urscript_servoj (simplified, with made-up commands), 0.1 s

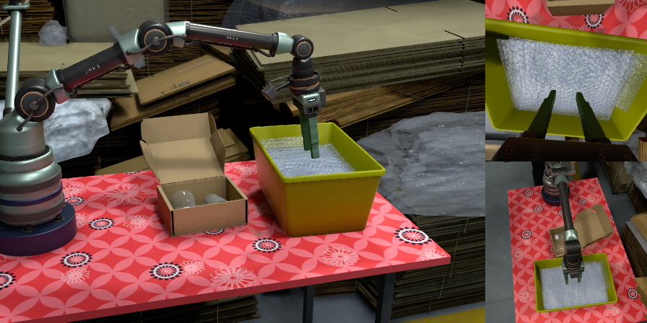R joints 2 59 41 71 0, 611 -21 146, 15 -1 -99, 4 100 0, 40. Camera 144 -1169 605, 24 90 -37, 97 -26 0
servoj([0.0346, 1.0369, 0.7114, 1.2414, 0.0049])
rq_move(128)

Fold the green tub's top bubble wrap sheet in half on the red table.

servoj([0.0585, 0.9913, 0.8466, 1.1433, -0.0190])
